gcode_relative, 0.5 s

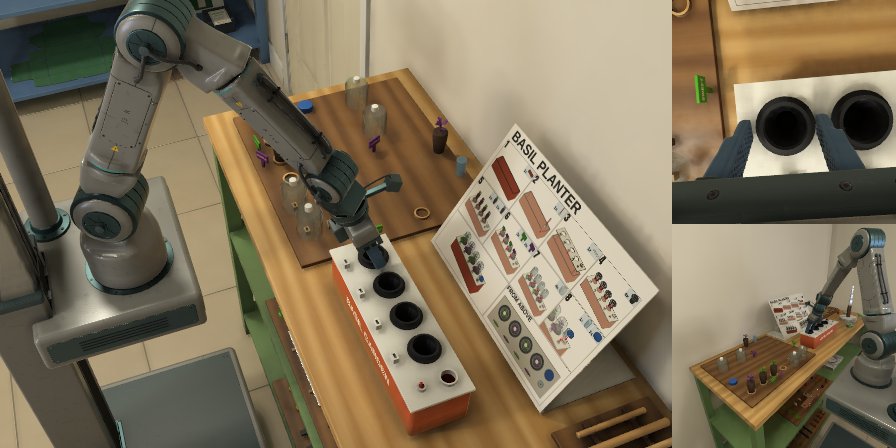R 484 -177 113, 34 1 -94, 1 -100 0, 58. Base. Camera 113 -1039 1174, 23 65 -73, 94 -35 -1

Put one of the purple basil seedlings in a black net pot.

G91 G1 X-8.0 Y84.3 Z48.8 A0.2 B2.8 C-4.4 S57.5
